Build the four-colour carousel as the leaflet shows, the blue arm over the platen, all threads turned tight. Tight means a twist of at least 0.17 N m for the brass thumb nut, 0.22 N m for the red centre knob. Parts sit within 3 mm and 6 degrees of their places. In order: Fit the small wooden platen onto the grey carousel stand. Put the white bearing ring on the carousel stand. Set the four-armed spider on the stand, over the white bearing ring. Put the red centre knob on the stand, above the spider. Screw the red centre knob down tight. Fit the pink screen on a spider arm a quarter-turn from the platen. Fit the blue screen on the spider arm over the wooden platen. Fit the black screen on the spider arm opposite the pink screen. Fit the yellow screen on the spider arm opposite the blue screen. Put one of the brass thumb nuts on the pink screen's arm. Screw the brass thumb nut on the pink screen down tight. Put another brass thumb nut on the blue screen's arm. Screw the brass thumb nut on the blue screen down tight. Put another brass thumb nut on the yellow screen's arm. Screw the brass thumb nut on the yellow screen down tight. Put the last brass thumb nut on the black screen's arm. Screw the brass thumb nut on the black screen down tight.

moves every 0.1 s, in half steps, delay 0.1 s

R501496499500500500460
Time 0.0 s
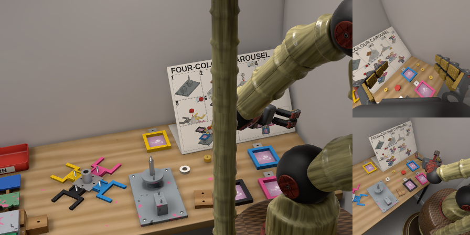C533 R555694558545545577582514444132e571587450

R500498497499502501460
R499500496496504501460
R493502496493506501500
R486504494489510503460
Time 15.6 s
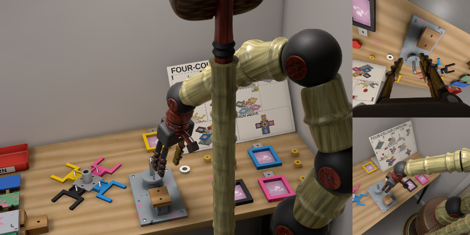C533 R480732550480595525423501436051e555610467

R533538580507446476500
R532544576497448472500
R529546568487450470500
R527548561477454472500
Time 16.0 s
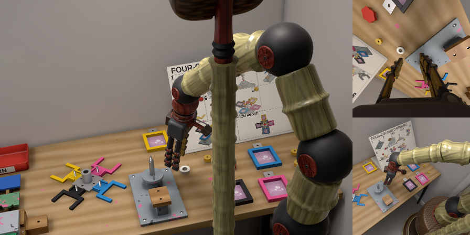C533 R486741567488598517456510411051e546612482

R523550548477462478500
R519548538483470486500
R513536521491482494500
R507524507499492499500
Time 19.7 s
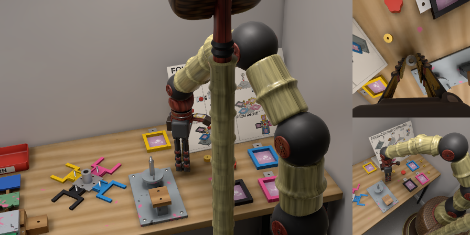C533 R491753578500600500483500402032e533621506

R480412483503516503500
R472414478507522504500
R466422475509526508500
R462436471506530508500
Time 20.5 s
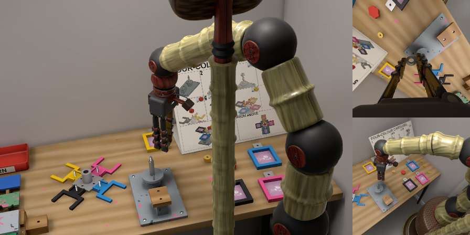C533 R476725568495600507446503416032e539612489

R464490471489530494500
R469500475491524494500
R476506479493520496500
R486508483496514499500
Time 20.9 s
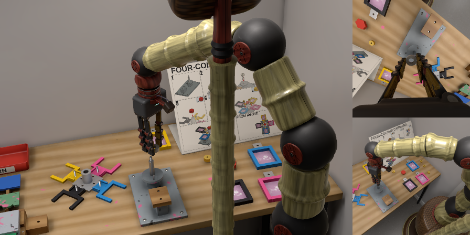C533 R468725562500600501430500428032e534613490

R493506490499508501500
R500504494
hold
R501496499500500500500
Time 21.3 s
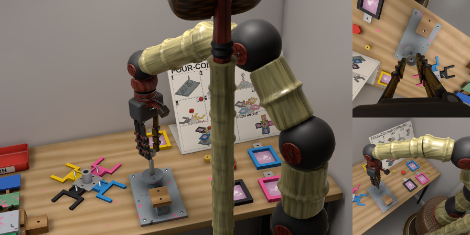C533 R466727560500600499426499432032e533613491

hold
R501498499
R501502499
R501506499
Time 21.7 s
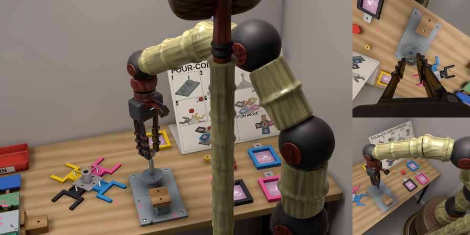C533 R466727560500600499426500432032e532613492

R501508499
R501508499
R503506497
R503506497
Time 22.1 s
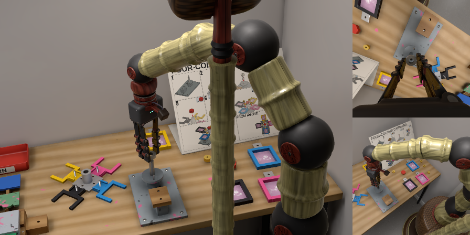C533 R466729561500600499426500432032e532614492

R501506499
R501508499
R501508499
R503508497
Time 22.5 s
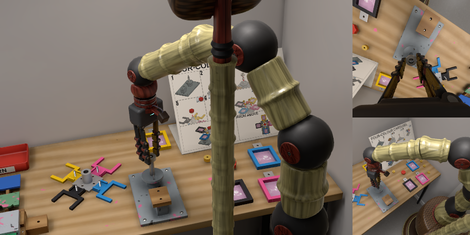C533 R466732560500600499426500432032e531615493

R503506497
R503506497
R503508497
R501508499
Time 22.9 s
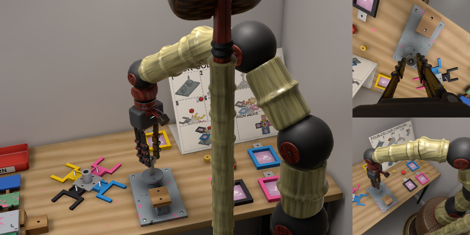C533 R466734560500600499426500432032e530615493

R501508499
R503508497
R503508497
R501508499
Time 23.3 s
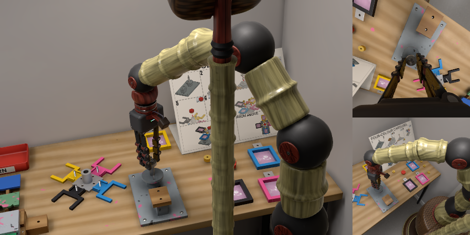C533 R466737560500600499426500432031e530616494

R501508499
R501508499
R503506497
R503506497500500500500
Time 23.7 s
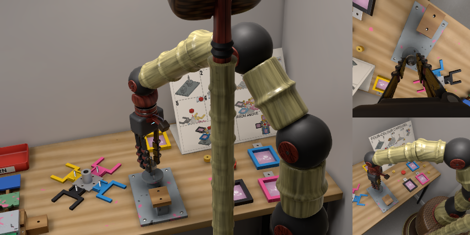C533 R466739560500600499426500432031e529616495

R503506497
R501508499
R501508499
R501508499
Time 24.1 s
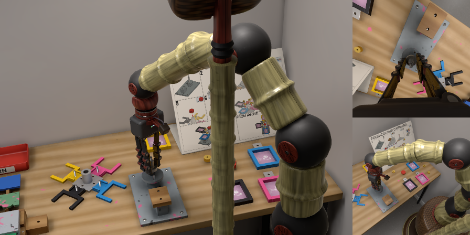C533 R466741560500600499426500432031e528617496

R503506497
R503506497
R501508499
R501508499
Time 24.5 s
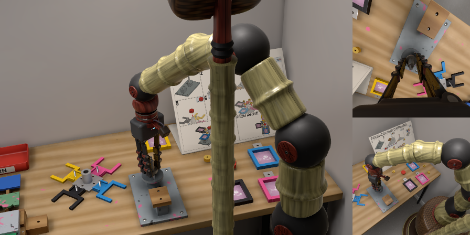C533 R466744560500600499426500432031e527618496

R501508499
R503508497
R503508497
R501506499
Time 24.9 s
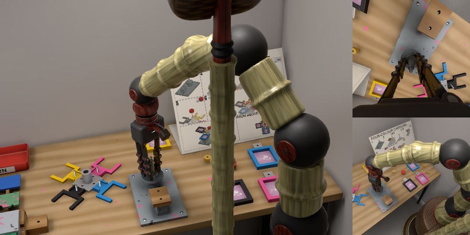C533 R466746560500600499426500432031e527618497

hold
hold
R501502499500500500512
R501500499
hold
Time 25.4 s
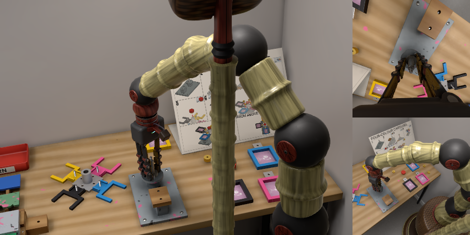C533 R466746560501600499426500432031e526619498

hold
hold
hold
hold
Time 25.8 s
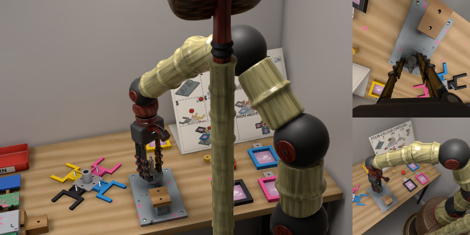C533 R466747560500600499426500432043e526619498

hold
R504486499
R501474499
R499456499
R496438499501498501500
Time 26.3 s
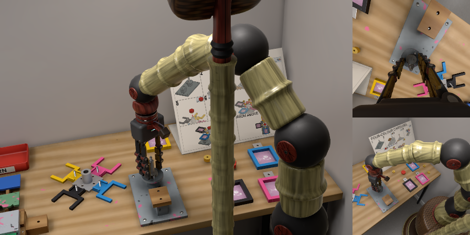C533 R466744560500600499426500432043e527618497

R487420502503494506500
R479410502506490508506
R469418503511486514500
R460434506516486518500
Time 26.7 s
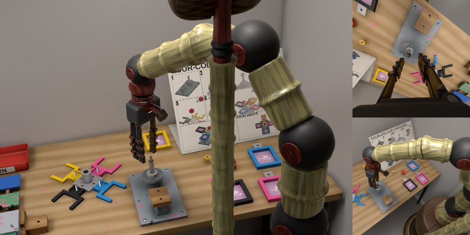C533 R462727561495600503430499428043e532614492

R456454507519484521500
R451472507521482521500
R443492509520480517500
R436508510518476513500
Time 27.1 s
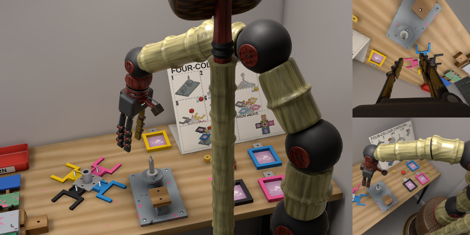C533 R451718563480597515440500420049e536611486

R428526510514474508500
R424540509510472504500
R425552510504472504500
R429556509499472504500
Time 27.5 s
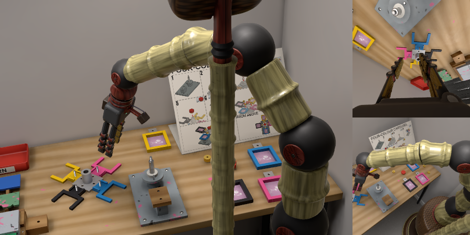C533 R435725565472594519457505410049e529615490

R436556508496472507500
R439552508494474511500
R449544506496478513500
R460536506500484511500
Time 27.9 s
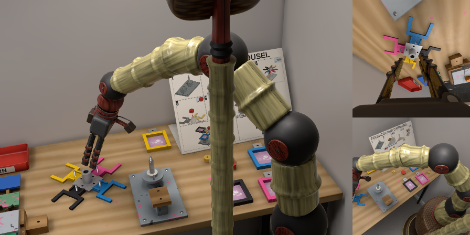C533 R420738568464593509476500403049e517622499

R476526502500490508500
R487518499501494504500
hold
hold
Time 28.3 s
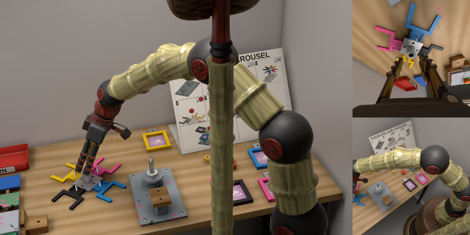C533 R415743568460591507483500402049e513627504

R504498499500500503500
hold
hold
R501502499
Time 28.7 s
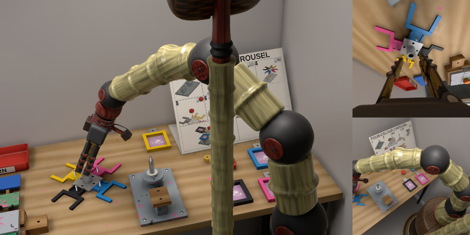C533 R415744568459591507483499402049e513627504

R501508499
R501520499
R503528497501498499500
R503532497
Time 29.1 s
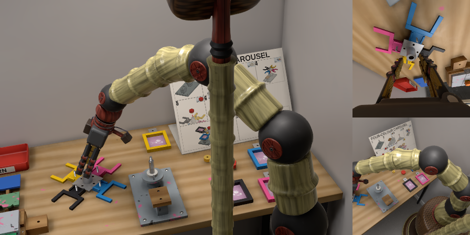C533 R415747568459591507483500402049e512628505

R501530499500500500500
R503522497
R503512497
hold
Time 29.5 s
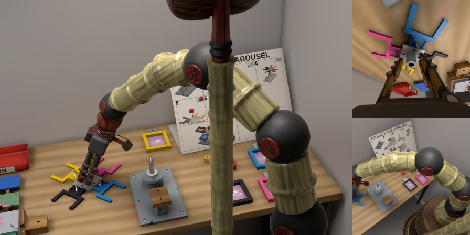C533 R415754568459591507483500401049e510631506

hold
R503496500500500500471
hold
hold
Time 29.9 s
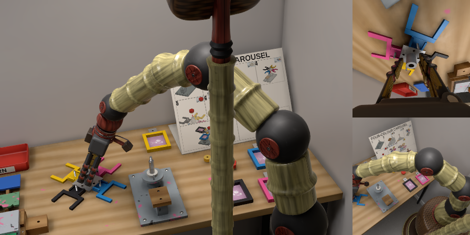C533 R415754568459591507483500401049e509632507

hold
hold
hold
hold
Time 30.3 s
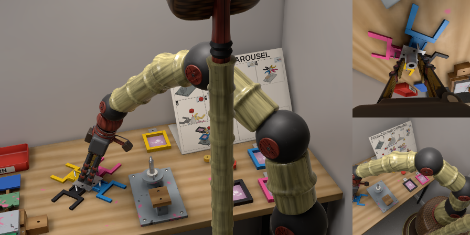C533 R415754568459591507483500401035e509632507

hold
hold
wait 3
R503488497
R504476496
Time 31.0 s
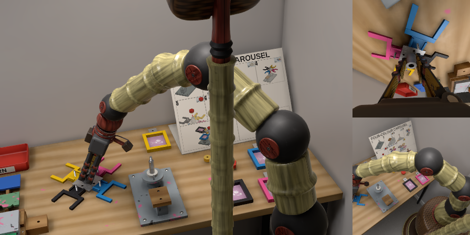C533 R415754568459591507483500401029e509632507

R510454496501504501500
R518436496500508500500
R535420493499514499500
R549416490500520497500
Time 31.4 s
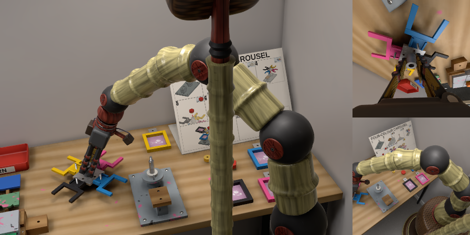C533 R418745568460591508479500402029e513627504

R561422487500524497500
R568430485497528497500
R569438487499530499500
R571444488500530497500
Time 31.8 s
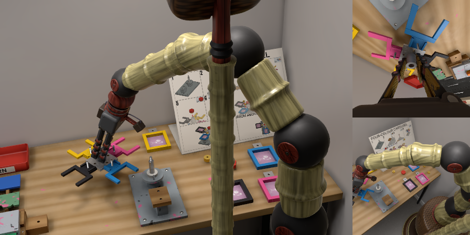C533 R431729565464592515460499408029e525618494

R573452485500530497500
R573456485500532500500
R575464484500532500500
R576470485500532500500
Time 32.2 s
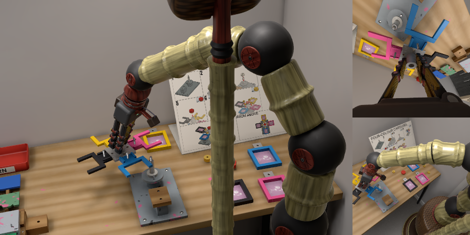C533 R446720562469592523440500420029e537612484

R575480487501532501500
R571490485503530500500
R561502487503526500500
R547510490501520501500
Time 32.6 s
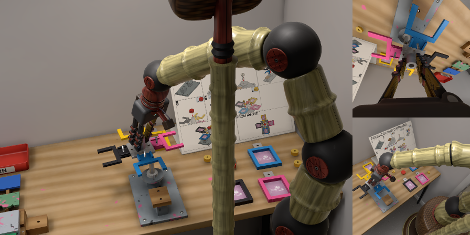C533 R462718559474592531424500436029e548609474

R531516494500512500500
R518514496500506500500
hold
R503496497
